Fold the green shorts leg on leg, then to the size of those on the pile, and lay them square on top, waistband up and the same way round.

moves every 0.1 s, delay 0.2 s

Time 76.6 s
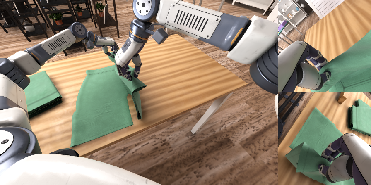C550 R495578336522597508408523469002t515541623i521557625m504558624r488554622l472555609e571533295 L464603408521597513417525451001t516458622i520443625m504443624r487446622l472444609e395565320 E522550

R509499503 L507499503 B494506500
R510500505 L509500505 B492507500
R512500505 L512500505 B491509500
R513500506 L514499506 B490510499
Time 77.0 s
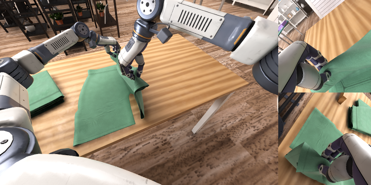C550 R498578337522597508408523469002t515541623i521557625m504558624r488554622l472555609e573534295 L466603409521597513417525451001t516458622i520443625m504443624r487446622l472444609e397566321 E522550

R513500507 L514499506 B489510499
R515499507 L515499506 B489510500
R516499507 L516500506 B489511500
R516500507 L516500507 B489511500
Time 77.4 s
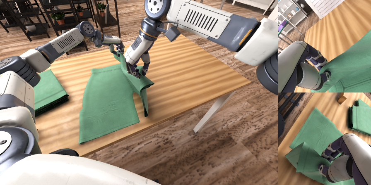C550 R503578340522597508408523469002t515541623i521557625m504558624r488554622l472555609e575535295 L472603411521597513417525451001t516458622i520443625m504443624r487446622l472444609e401566324 E522550

R514501507 L514500508 B489511500
R514500506e506499498 L514499507 B489510500
R513499505e505497498 L513500506 B490509499
R513499504 L513500504e510497507 B492509499
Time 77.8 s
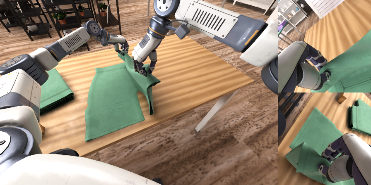C550 R510579343522597507408523469002t515541623i521557625m504558624r488554622l472555609e578535293 L479603414521597513417525451001t516458622i520443625m504443624r487446622l472444609e407567328 E522550

R511500505 L511500505 B493507500
R509501505 L508500505 B493505500
R507500503 L507500502 B495505500
R505499501 L505499501 B497504500
